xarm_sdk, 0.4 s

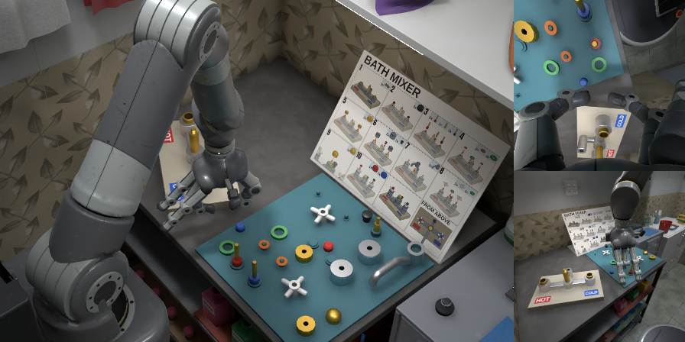R 473 177 107, 0 1 -100, -89 45 0, 27, tips 0 -27 158, 30 125 157, 0 24 160, -30 122 159. Base. Camera -219 -719 1343, 47 53 -71, 75 -66 0
arm.set_servo_cartesian([472.6, 177.1, 106.7, -180.0, 0.4, -116.7])
arm.set_gripper_position(152)
arm.move_thumb(0.0, -26.7, 158.0)
arm.move_index(30.3, 124.8, 156.8)
arm.move_middle(0.0, 23.8, 160.2)
arm.move_ring(-30.3, 122.3, 159.2)
base.move(0.0, 0.0, 0.0)

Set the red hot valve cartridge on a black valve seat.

arm.set_servo_cartesian([449.4, 105.2, 95.2, -180.2, -0.2, -118.1])
arm.move_thumb(0.0, -26.6, 158.1)
arm.move_index(30.3, 124.9, 156.7)
arm.move_middle(0.0, 24.5, 160.1)
arm.move_ring(-30.3, 125.7, 155.8)
